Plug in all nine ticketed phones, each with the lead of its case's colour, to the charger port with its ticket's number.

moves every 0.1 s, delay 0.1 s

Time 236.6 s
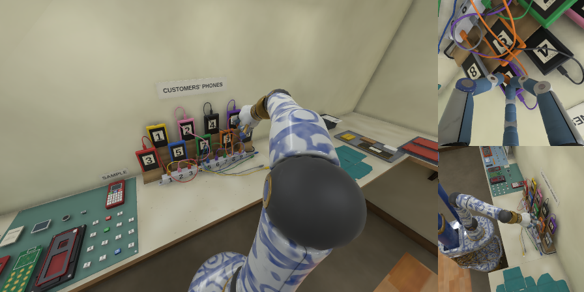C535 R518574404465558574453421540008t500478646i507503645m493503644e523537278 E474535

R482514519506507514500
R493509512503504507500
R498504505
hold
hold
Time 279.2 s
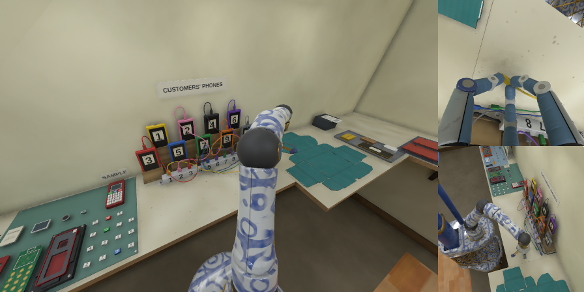C535 R558620386495600498407495464010t500479646i507503645m491503645e520549317 E474535

R494473495504514503500
R485462492507520505500
R475457492508525506500e492484467
R467458491507527508500
R461460491507528510500
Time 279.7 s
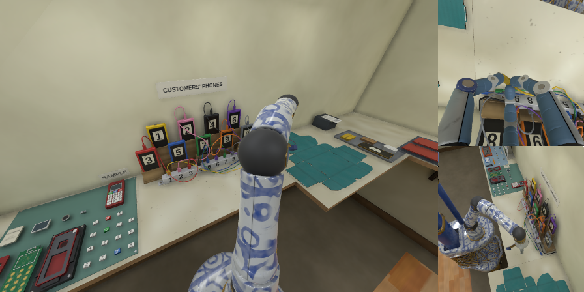C535 R552606384490599509401491490009t500479646i507503645m491503645e519544307 E474535

R458463491506527511500
R453464491506527512500
R449466492505527513500
R446467492506526514500
R442468493506525516500
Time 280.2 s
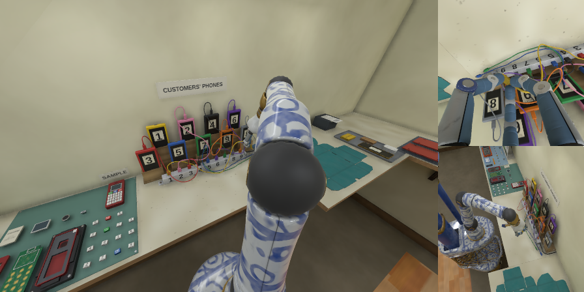C535 R529586380481594528411472535009t500479646i507503645m491503645e520538285 E474535

R441469493505525517500
R440471494505523517500
R438473494505521518500
R437474495506519518500
R435476497506517518500
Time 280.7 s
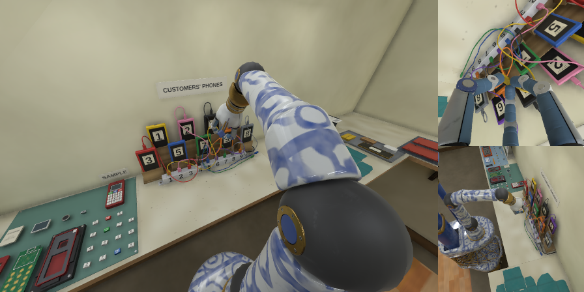C535 R497570378472583548444446563009t500479646i507503645m491503645e526537270 E474535

R436478498508513516500
R436480500509508513500
R435483502511504511500
R433487505514502509500
R434492510516501508500
